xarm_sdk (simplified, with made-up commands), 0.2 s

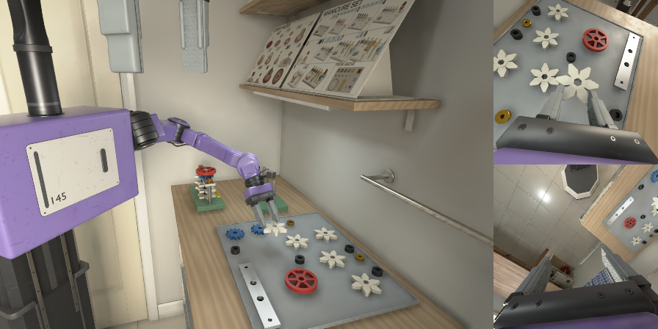R 508 -166 581, 0 0 -100, 0 100 0, 94. L 432 418 96, 53 -36 -76, -56 -83 0, 46. Base. Camera 702 -416 572, -37 88 -30, 92 39 1
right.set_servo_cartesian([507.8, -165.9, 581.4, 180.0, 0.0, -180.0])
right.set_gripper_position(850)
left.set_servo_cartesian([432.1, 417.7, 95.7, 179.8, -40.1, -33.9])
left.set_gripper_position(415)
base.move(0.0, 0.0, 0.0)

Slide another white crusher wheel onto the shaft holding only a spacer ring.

right.set_servo_cartesian([508.5, -165.7, 581.1, 180.0, 0.0, -180.0])
left.set_servo_cartesian([437.0, 459.0, 111.8, 180.1, -40.3, -21.8])
left.set_gripper_position(325)
